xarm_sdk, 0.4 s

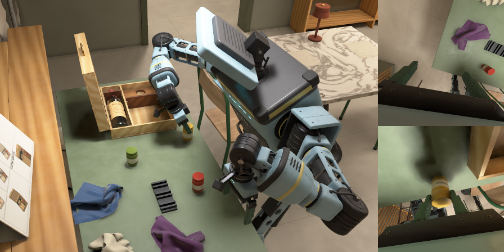R 259 -237 66, -42 7 -90, -14 -99 -1, 44. L 400 381 284, 0 0 -100, 0 -100 0, 110. Base. Camera 888 1020 1192, -35 -70 -62, -90 43 3
right.set_servo_cartesian([258.8, -236.6, 66.3, -179.3, 25.5, -7.9])
right.set_gripper_position(339)
left.set_servo_cartesian([400.3, 381.0, 283.8, 179.8, -0.1, 0.0])
left.set_gripper_position(850)
base.move(0.0, 0.0, 0.0)

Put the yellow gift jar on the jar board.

right.set_servo_cartesian([265.1, -239.5, 121.9, -179.4, 25.5, -7.9])
right.set_gripper_position(262)
base.move(0.1, 0.0, 0.0)
